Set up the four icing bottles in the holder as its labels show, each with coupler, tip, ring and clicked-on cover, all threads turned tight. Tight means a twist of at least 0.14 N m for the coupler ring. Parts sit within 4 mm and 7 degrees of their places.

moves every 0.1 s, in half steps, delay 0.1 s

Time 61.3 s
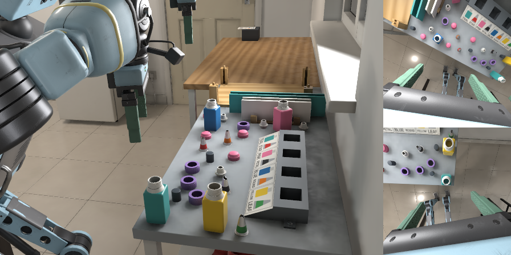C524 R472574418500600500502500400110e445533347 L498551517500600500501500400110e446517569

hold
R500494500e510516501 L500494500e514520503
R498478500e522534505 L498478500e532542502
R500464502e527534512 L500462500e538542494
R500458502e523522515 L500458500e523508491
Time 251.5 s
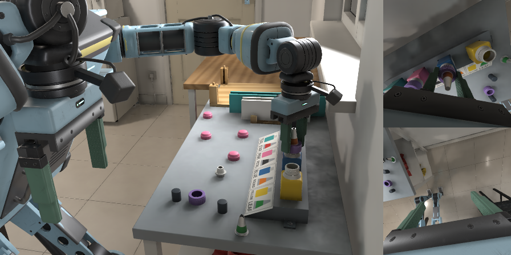C524 R462564349500600500476500403110e413538298 L556604445499600500413500450039e514548509

L500500500498612499500
L501500498499610498500
L499500498499610498500e502498499
L501500498498612499500
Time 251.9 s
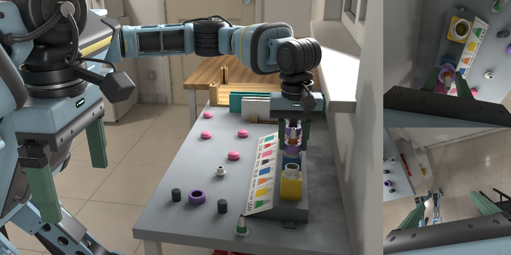C524 R462564349500600500476500403110e413538298 L556604445500600500405500531039e513549509

L501500498498610499500
L501500498499610498500e499500502
L501500498499612498500
L501500498498612499500
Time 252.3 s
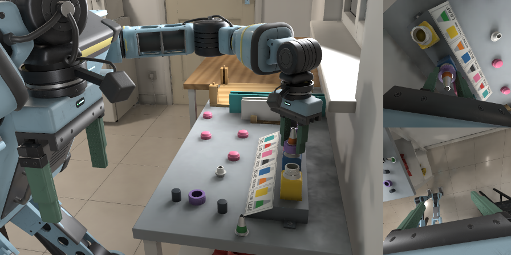C524 R462563349500600500476500403110e413538298 L556604445499600500459500591039e514549509

L501500498498610499500e499498502
L501500498496606499500
L499500498496598499500
L498500499498584499500
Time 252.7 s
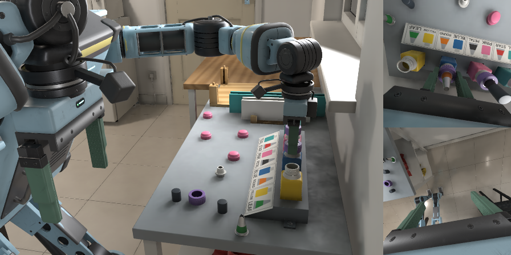C524 R462564349500600500476500403110e413538298 L556604445500600500538500593039e514549509

L499500498498552499490
L501500498498518499490
L501500498498504499490
hold
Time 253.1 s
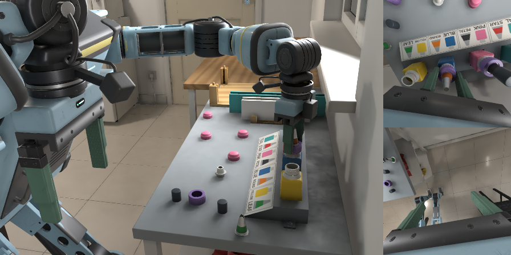C524 R462564349500600500476500403110e413538298 L556604445500600500564500577039e514549509

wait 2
L499500498499500502510
hold
L500502500
hold
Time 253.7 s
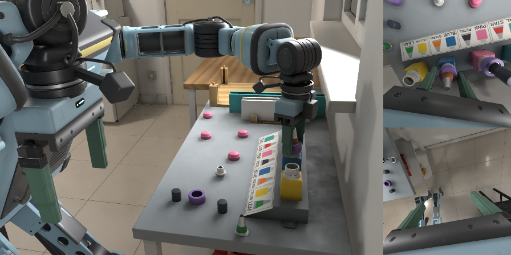C524 R462564349500600500476500403110e413538298 L556604445499600500564501577048e514549509

L501500502500480500500e499492502
L500500500500442500500
L500500500500416500500
L499502502502408501500
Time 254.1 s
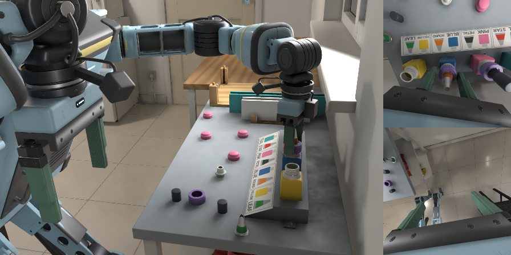C524 R462564349501600500476500403110e413538298 L556604445500600499547501588048e513549509

L499500502502428501500e500496500
L500500500500466500500
hold
hold
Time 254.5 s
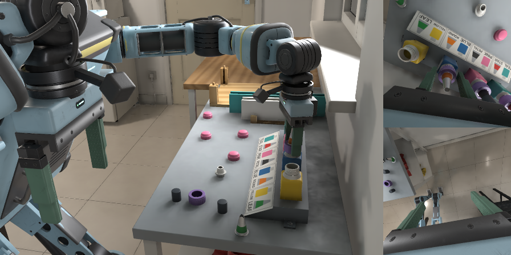C524 R462564349500600500476500403110e413538298 L556605445500600500500500600048e514549509

L500500500500502500484
hold
L500500500500500500500
hold
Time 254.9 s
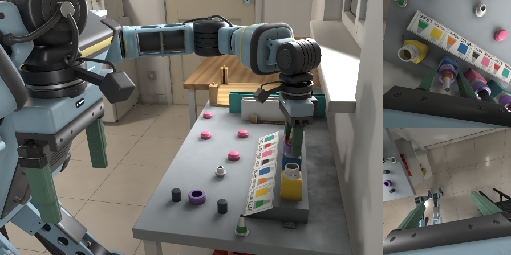C524 R462564349500600500476500403110e413538298 L556604445500600500500500600048e514549509

hold
hold
hold
hold
L501500498500508500491
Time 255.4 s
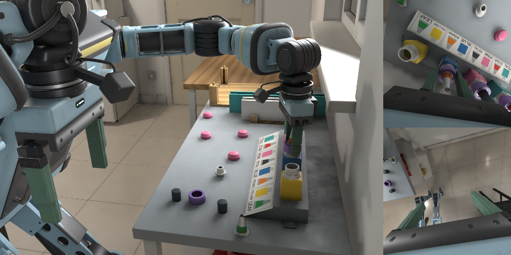C524 R462564349500600500476500403110e413538298 L556604445500600500500500600039e514549509

L501500498500524500500
L501500498500536500500
L498500499500542500500
L498500499498534499500
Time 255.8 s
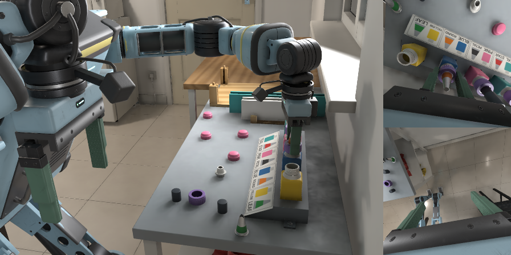C524 R462564349500600500476500403110e413538298 L556604445500600500514500599039e514549509

L501500498498516499500
L502500499498506499500
hold
hold
